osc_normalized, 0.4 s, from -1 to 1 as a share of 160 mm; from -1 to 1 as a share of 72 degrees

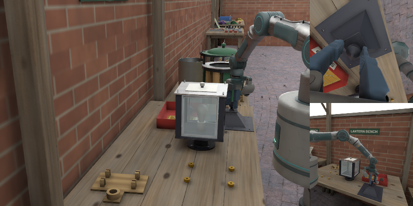R 401 -607 105, 1 0 -100, -80 60 0, 47. Base. Camera 169 1271 684, 34 -90 -29, -94 -35 -1

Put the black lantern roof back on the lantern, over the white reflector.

[0.013, -0.005, -0.027, -0.002, 0.003, 0.003, -0.04, 0.000, 0.000, 0.000]
